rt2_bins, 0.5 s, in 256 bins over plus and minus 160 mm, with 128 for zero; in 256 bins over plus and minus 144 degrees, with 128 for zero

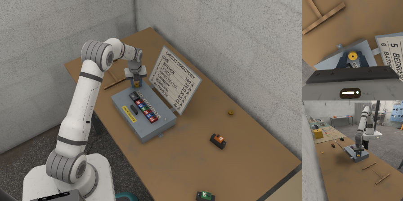R 568 -342 934, 0 1 -100, -4 -100 -1, 34. Base. Camera -388 -218 2019, 60 -13 -79, -24 -97 -2

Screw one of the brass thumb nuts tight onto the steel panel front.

0 128 128 128 128 128 185 176 128 128 128
